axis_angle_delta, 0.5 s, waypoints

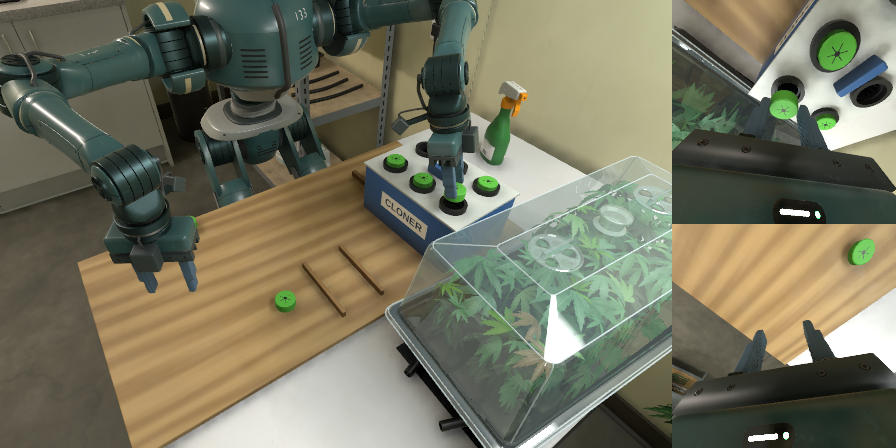R 520 -395 164, 0 0 -100, 49 87 0, 52. L 594 123 199, 22 16 -96, -52 85 2, 39. Base. Camera 1003 -400 681, -61 39 -68, 53 85 1

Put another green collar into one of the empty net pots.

right position: 0.0 0.0 0.0
left position: 0.0 0.6 -1.3; rotation: 0.26 -0.97 -0.01 0.5; gripper: 3.7
base: 0.0 0.0 0.0
